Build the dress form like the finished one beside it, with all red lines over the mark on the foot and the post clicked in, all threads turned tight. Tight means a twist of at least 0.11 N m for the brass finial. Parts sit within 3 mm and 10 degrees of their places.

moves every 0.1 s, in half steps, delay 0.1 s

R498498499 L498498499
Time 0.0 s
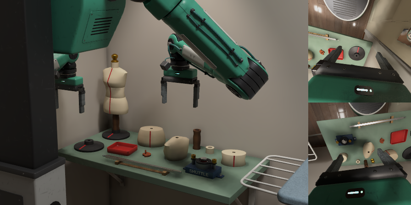C514 R522606650501600500411500546110e562565567 L418619672499600500411500546110e360594606

L506498487
L517500465
L527500447
L533498436
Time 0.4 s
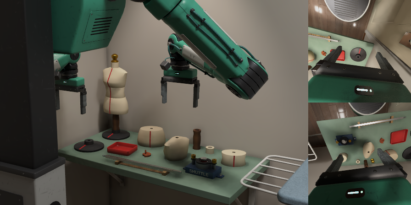C514 R522606650501600500411500546110e562565567 L420619667499600499411500546110e361594604

L536498433
L536500433
L532500441
L526500451
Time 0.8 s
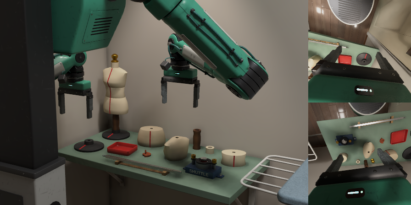C514 R522606650501600500411500546110e562565567 L428619653499600500411499546110e363593595

L517500467
L507498485
hold
hold
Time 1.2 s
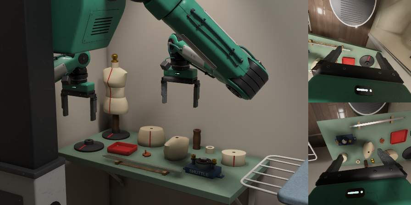C514 R522606650501600500411500546110e562565567 L432619648499600500411499546110e365593591

hold
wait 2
L494500498
hold
L497498497
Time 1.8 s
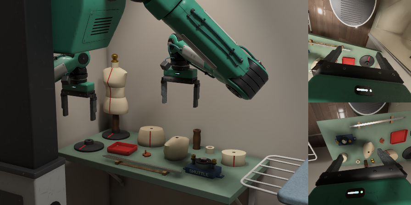C514 R522606650501600500411500546110e562565567 L431619648499600500411500546110e364593591

L498498499
hold
B500500502
B500498511
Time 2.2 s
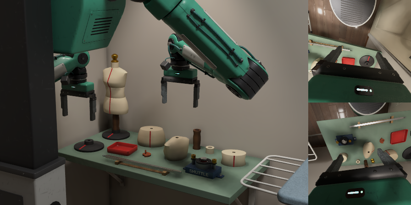C514 R522606650501600500411500546110e562565567 L431619648499600500411500546110e364593591

B499495527
B498491544
B497489557
B498488563
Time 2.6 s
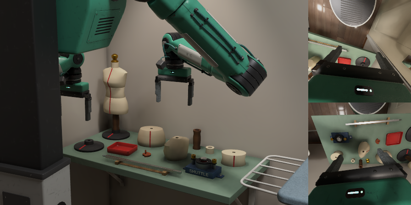C514 R516606657501600500407500537110e564565576 L425619646499600499407500537110e364593585

B498488563
B498489557
B498491546
B499494530
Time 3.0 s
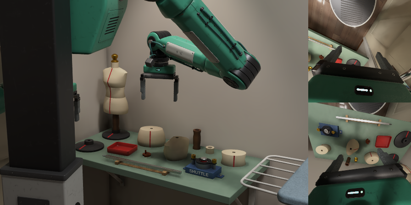C514 R502606669500600500402500520110e564565598 L416619642500600499402500520110e366593570

hold
hold
hold
hold
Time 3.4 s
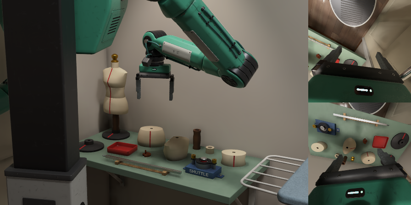C514 R500606670500600500401500517110e563565604 L414619641500600499401500517110e368593566

hold
R498500496
R497506492504508495500
R496514486506516490460e500500500
R494524482507524485460e503494505
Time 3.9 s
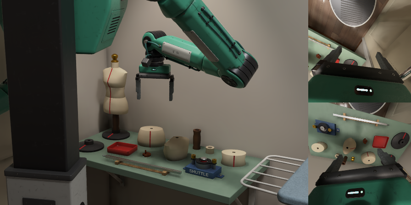C514 R500606670502600501402501519110e563565604 L414619641500600499401500517110e368593566

R493530481509530484460e501494511
R491534477507532485460e498494514
R492534475505534485471e499490520
R494534476503534487500e499488523
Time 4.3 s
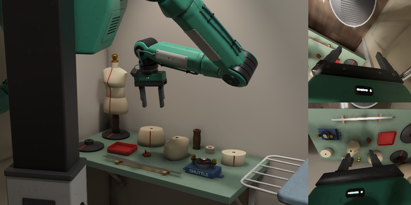C514 R498613666513599505409510539048e563564605 L414619641500600499401500517110e368593566

R492536475505534488500e498488524
R494536474505536488500e496490523
R496534473505536488500e495490525
R496534473503536490500e495490525
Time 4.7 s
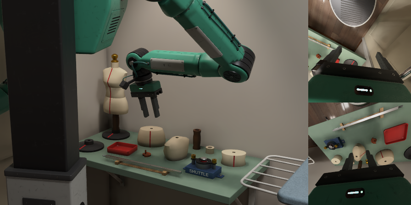C514 R497621661524597504423516562040e563561610 L414619641500600499401500517110e368592566

R496532473505536491500e492494522
R498532475505536491500e490500515
R498532475505536491500e488502514
R498532475505536491500e488504511
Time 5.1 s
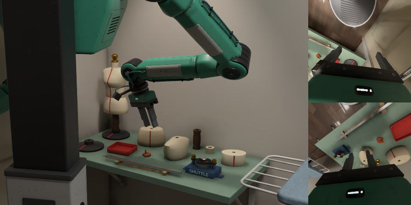C514 R497628656531595500444519581040e561560614 L414619641500600499401500517110e368593566

R499530473505536491500e488502511
R499528473505536491500e487508502
R501528474506536492500e489508504
R501530474506536492500e490506505
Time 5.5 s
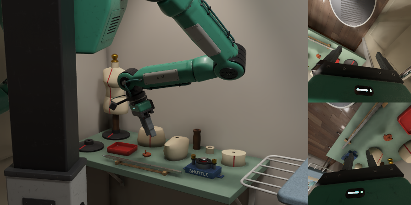C514 R497635651537593494469518593040e558561616 L414619641500600499401500517110e368592566

R502528476506536492500e489510501
R502526476506536490500e489506504
R502524476506536490500e489506504
R503522479508536491500
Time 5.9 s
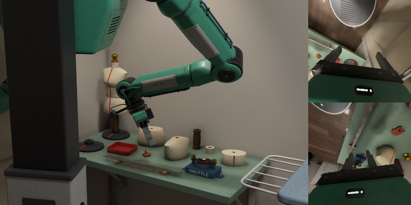C514 R498642645540591488497515599040e556563617 L414619641500600499401500517110e368593566

R504524477508534491500
R505522478508534491500e491514489
R504520480508534491500e493504505
R503516484508534491500e493504505
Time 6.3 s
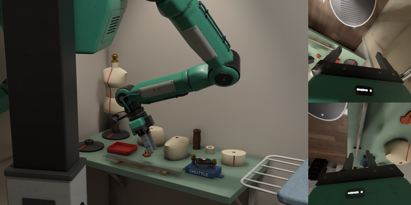C514 R499647641542589482523508597040e554566615 L414619641500600499401500517110e368592566

R502512488506530490500
R502508491505526491500
R502506494505518494500
R501502496503510497500
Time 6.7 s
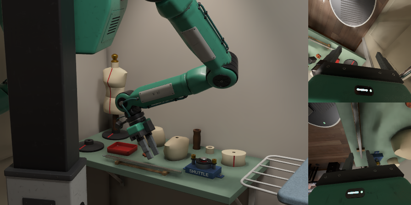C514 R499651639544587477545501589040e553568614 L414619641500600499401500517110e368593566

R500500497
hold
hold
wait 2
R497498497
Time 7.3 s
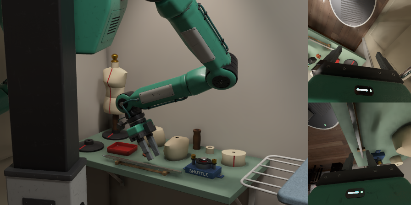C514 R500651638544586476549500587040e552568614 L414619641500600499401500517110e368593566

R497496497
hold
hold
hold
R508524499
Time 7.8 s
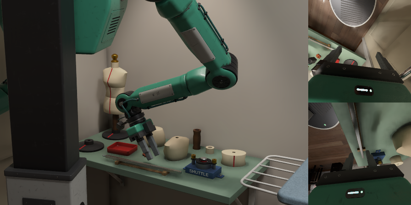C514 R499651638544586476549500587040e552568614 L414619641500600499401500517110e368593566

R516546500501502498500
R515550497
R511540496
R505522494
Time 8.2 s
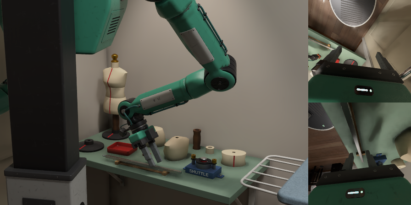C514 R502658638544586475550499587040e551570613 L414619641500600499401500517110e368593566

R501506496
hold
hold
R498498499502500501460
hold
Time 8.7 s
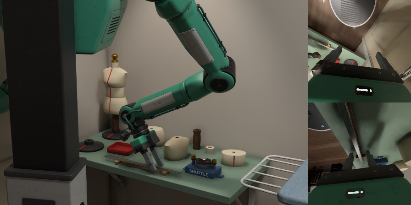C514 R503661638544586476550499587040e550570612 L414619641500600499401500517110e368593566

R498498499500500500500
hold
hold
hold
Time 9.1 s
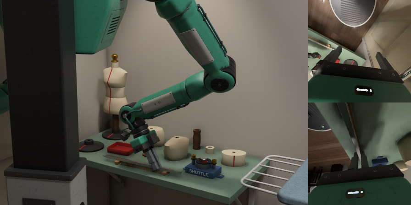C514 R503661638544587476550499587009e551570612 L414619641500600499401500517110e368593566

hold
hold
R500478497
R497458500
R480450514504502511500
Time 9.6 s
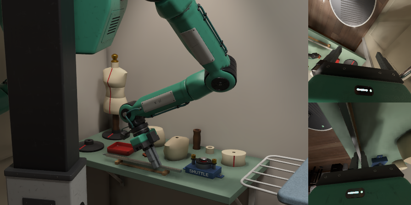C514 R503659638544587476550499587009e551570612 L414619641500600499401500517110e368593566

R460450529507504522500
R438452547511504530500
R425458557511502533500
R420462560514502536500
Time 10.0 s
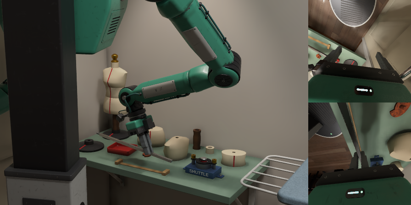C514 R493649645528594480551503586009e554567614 L414619641500600499401500517110e368593566

R421466559517504536500
R426470553518504534500
R432472549520502533500
R437474549521502534500
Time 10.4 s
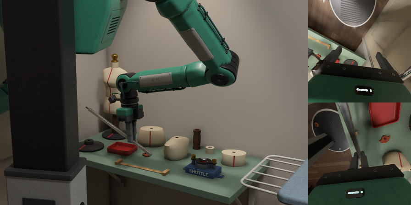C514 R477642658503600491552506585009e553566616 L414619641500600499401500517110e368593566

R441476547521502534500
R445478545520502533500
R450478544520504533500
R452480543522504532500
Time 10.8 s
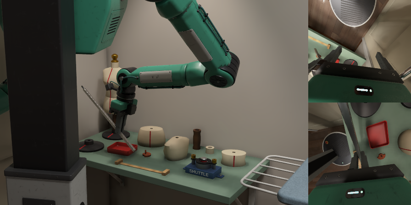C514 R464637668479598506552506585009e553567615 L414619641500600499401500517110e368593566

R454482542522502532500
R456482542522502532500
R461484540524504531500
R462484541524504531500
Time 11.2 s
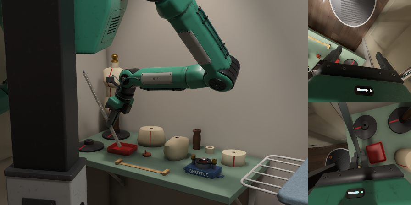C514 R455633678457588522552504585009e552569612 L414619641500600499401500517110e368593566

R465486541524504531500
R468486541524504531500
R468488538524502531500
R471488533522502529500
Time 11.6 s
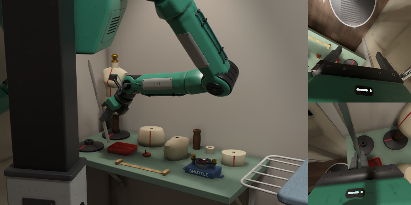C514 R447631687440571537554502584009e550573608 L414619641500600499401500517110e368593566

R475488529521504528500
R483490520517504523500
R491494511513502516500
R496496505508500509500
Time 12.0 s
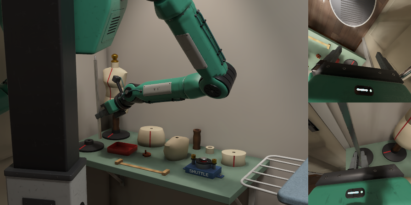C514 R443629693429553547555500584009e549574608 L414619641500600499401500517110e368593566

R499496502503500503500
hold
R498498496
hold
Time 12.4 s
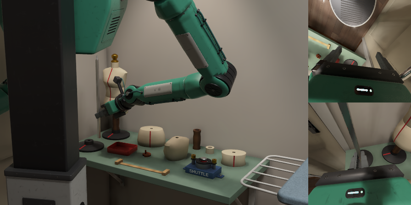C514 R443629693428550548555500584009e549573609 L414619641500600499401500517110e368593566

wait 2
R498498496
hold
R497498497
hold
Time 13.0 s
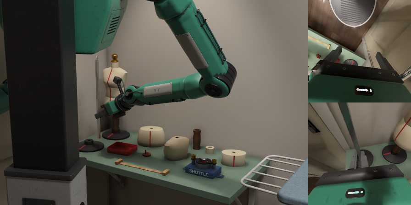C514 R443629693428550548555500584009e549574608 L414619641500600499401500517110e368593566

hold
R478504513
R457510529
R449510532
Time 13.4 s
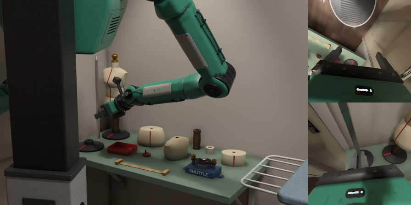C514 R441629694428550548555500584009e547574609 L414619641500600499401500517110e368593566

R459508526
R473506516
R484506510
R492508503
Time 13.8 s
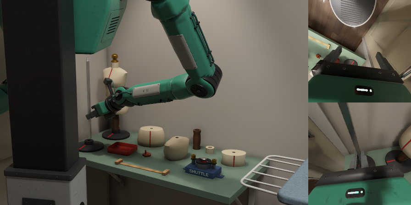C514 R432632700428550547555500584009e538576615 L413619641500600499401500517110e368593566

R497512500
R498514499
R498512499
R500506497
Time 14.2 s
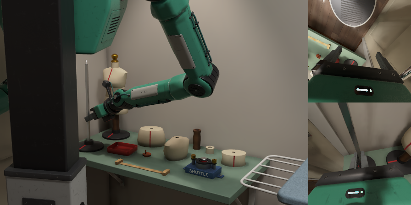C514 R431635701428550548555500584009e536576617 L414619641500600499401500517110e368593566

hold
hold
hold
R500508497498500499500
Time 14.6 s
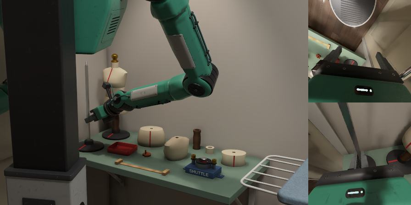C514 R431636701428550548555500584009e536575618 L414619641500600499401500517110e368593566

R500518497
R500520497
R500516497
R500514497
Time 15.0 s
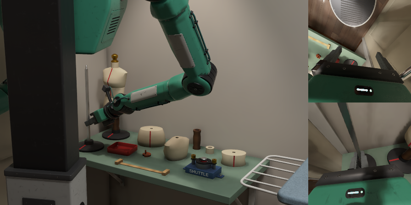C514 R431639701428550547555500584009e535575619 L414619641500600499401500517110e368593566

R500518497
R500520497
hold
hold
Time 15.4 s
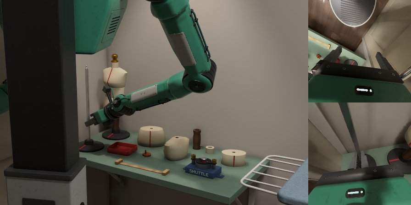C514 R431640701427549548555500584009e535573622 L414619640500600499401500517110e368593566

R498510496
R498502496
R498494496
R498486496
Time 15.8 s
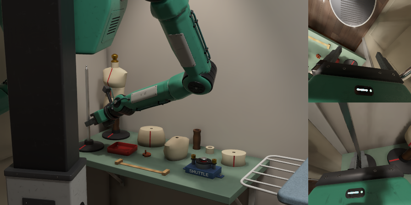C514 R431640701427549548555500584009e536574621 L414619641500600499401500517110e368593566

R498484496
hold
hold
hold
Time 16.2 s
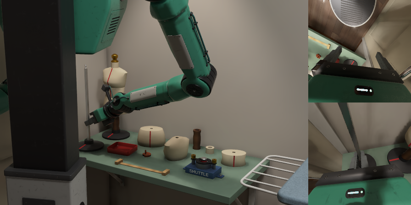C514 R431639701428551547555500584009e535576618 L414619641500600499401500517110e368593566

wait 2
R500492497
R500498497
R501504498502500501525
R501502498
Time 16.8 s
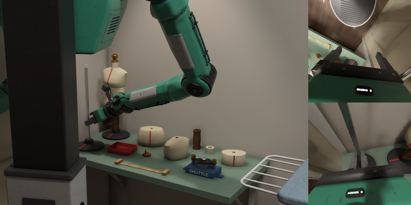C514 R431639701428551547555500584009e535576619 L414619641500600499401500517110e368593566

hold
hold
hold
hold
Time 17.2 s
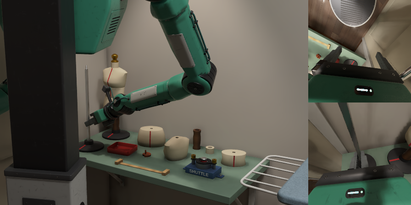C514 R431640701428550547555500584009e535575620 L414619641500600499401500517110e368593566

hold
hold
hold
hold
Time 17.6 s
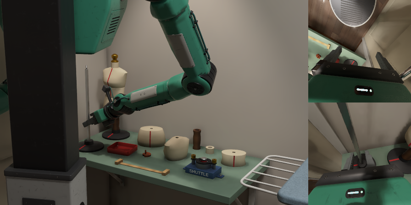C514 R431639701428550547555500584034e535575620 L414619641500600499401500517110e368593566

R520484483
R542470470
R561468468499504504500
R571472479499508510500e571466484
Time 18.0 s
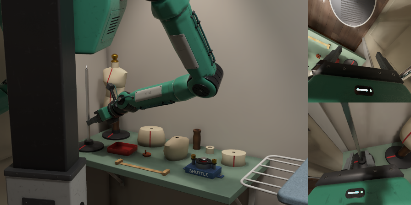C514 R437636698428550548555500583034e540575615 L413619641500600499401500517110e368593566

R586480495499514517500e579440512
R601486508499522523527e579420533
R613492515499530520500e571432516
R612490511500532518500e555464481
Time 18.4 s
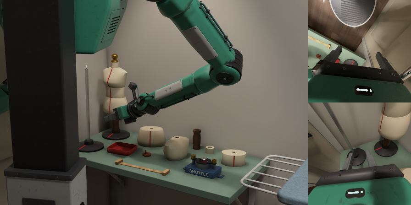C514 R457632698429541557565509575051e556565614 L414619641500600499401500517110e368592566

R613494507500534513500e542496444
R611496503501536508500e534512424
R611498500500538503500e526516417
R610502497498538499500e526506430
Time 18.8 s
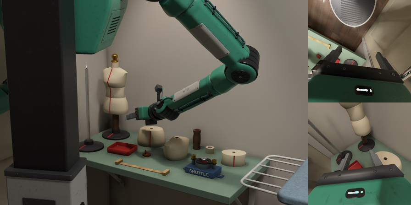C514 R482632699443536574581516556061e566561604 L414619640500600499401500517110e368593566

R614504492495538496500e532486451
R613506488495538493500
R614508484493538489500
R613510478491536489500
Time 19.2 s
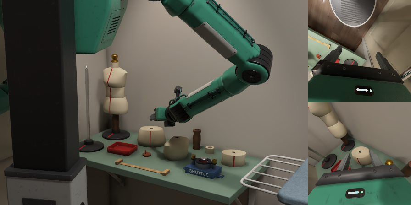C514 R506633698466540585594514531061e573559592 L414619641500600499401500517110e368593566

R612510477489534488500
R609512474488534487500
R598512478486534488500e521470500
R582512484486530488500
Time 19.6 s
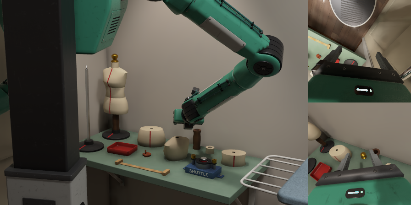C514 R530636693492549587600507505061e580552588 L414619641500600499401500517110e368593566

R557512488488524490500
R531508495491518492500
R511504496495510496500
hold
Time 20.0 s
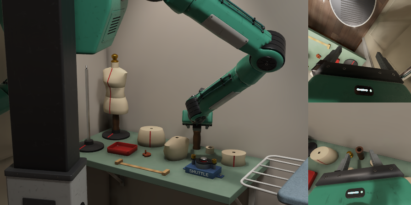C514 R541638691509556583599501488061e582549589 L414619641500600499401500517110e368593566

hold
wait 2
R497496500
R496496502
R496496502
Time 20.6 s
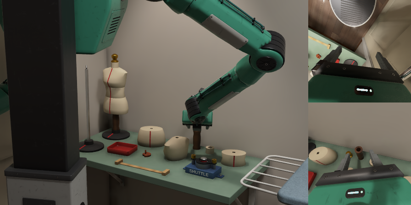C514 R542638691510556582599501488061e581549589 L414619641500600499401500517110e368593566

hold
hold
R494514516
R493532533498502499500
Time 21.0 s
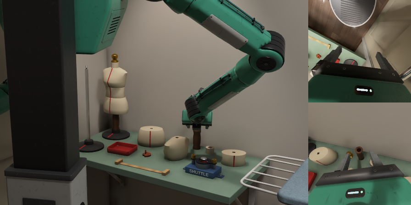C514 R541638692510556582599501488061e581549590 L414619641500600499401500517110e368593566

R493542542
R499542538501500498500
R502536528
R501526517500500500500
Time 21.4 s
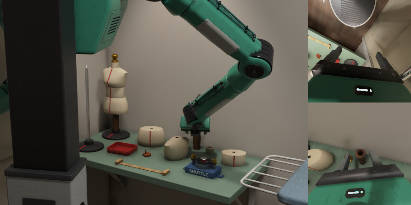C514 R541648701511556582599500487061e575556596 L414619641500600499401500517110e368593566

R499512510
hold
hold
R497498497500500500460
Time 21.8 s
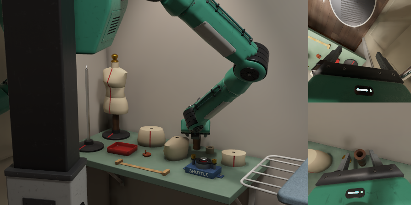C514 R541651703511556582599500487061e572559598 L414619641500600499401500517110e368593566

R497498497500500500460
R498498499500500500460
R498496499500500500468
hold
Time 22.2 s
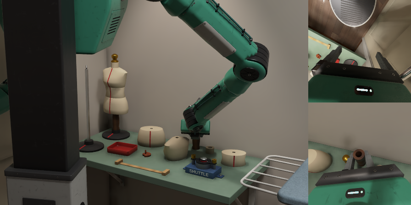C514 R541651703510556582599500487031e572559598 L414619641500600499401500517110e368593566

hold
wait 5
R500478497
R497458497
R487448497
